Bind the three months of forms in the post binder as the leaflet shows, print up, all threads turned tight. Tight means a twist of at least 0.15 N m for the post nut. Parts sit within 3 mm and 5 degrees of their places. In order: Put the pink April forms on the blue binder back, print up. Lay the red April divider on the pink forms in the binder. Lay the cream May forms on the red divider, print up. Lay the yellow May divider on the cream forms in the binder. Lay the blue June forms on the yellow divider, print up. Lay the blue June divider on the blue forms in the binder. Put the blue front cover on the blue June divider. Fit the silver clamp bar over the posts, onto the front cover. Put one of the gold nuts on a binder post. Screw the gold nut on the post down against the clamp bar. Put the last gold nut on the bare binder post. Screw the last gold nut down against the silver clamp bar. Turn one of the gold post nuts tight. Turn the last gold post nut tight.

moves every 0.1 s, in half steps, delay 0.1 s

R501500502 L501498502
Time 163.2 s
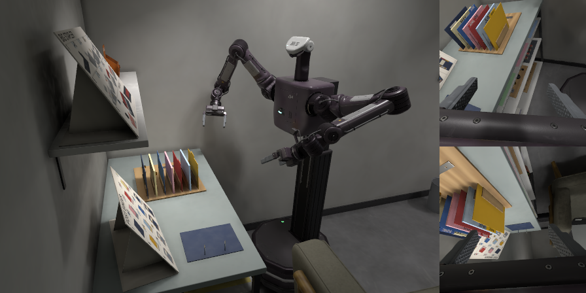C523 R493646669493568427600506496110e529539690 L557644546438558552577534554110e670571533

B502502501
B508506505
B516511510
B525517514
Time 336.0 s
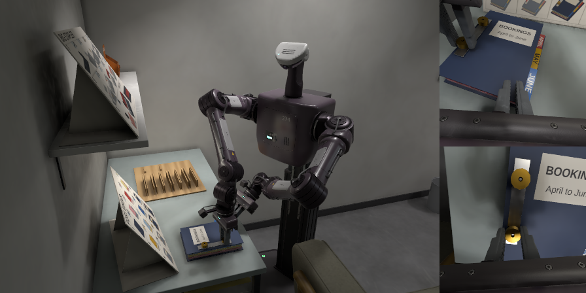C523 R506694478500600500462500592022e494575536 L510694510432561459448500585007e572624457

R500500500500618500500
R500500500498618499500
R500498500498618499500
R500498500498618499500
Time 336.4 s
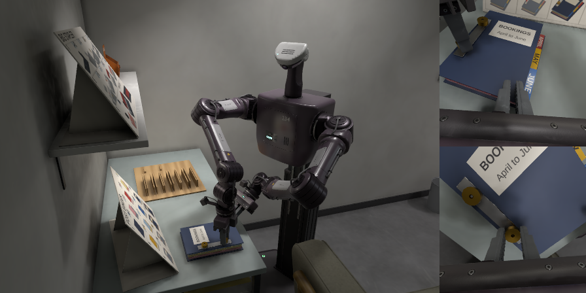C523 R506694479500600500548500588022e487585539 L510694510433561459448500585007e572624457

R500498500498618499500
R500498500500618500500e490528505
R500498500500618500500
R500498500500618500500
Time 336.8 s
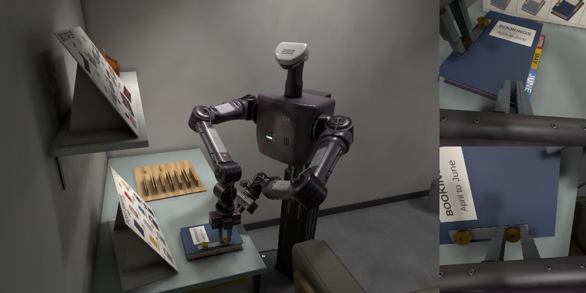C523 R506694479500600500599500517022e484592541 L510694510433561459448500585007e572624457

R500498500500618500500e495528503
R500498500500618500500e499512504
R498498499499618502500e502502499
R498498499499618502500e503498497
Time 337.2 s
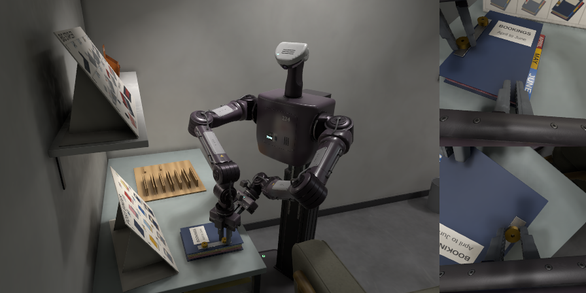C523 R506694479500600500575500434022e482597543 L510694510433561459448500585007e572624457

R498498499500618500500e502496501
R498498499500618500500e501500496
R498498499499618502500e502500499
R498498501499618502500e501502496
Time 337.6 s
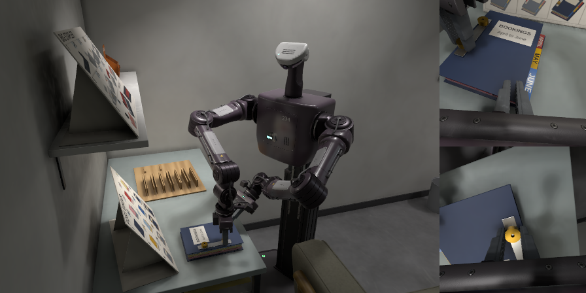C523 R506694479501600500495500400022e482597543 L510694510432561459448500585007e572624457

R498498501500618500500e501502498
R498498501500618500500e502498494
R499498502500618500500e502496492
R499498502502618501500e505500497
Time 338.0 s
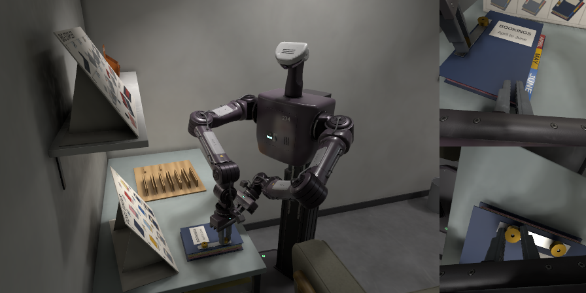C523 R506694478500600500419500442022e482597543 L510694510433561459448500585007e572624457

R499498502502618501500e505500497
R499498502500618500500e500508500
R499498502500618500500
R499498502500618500500
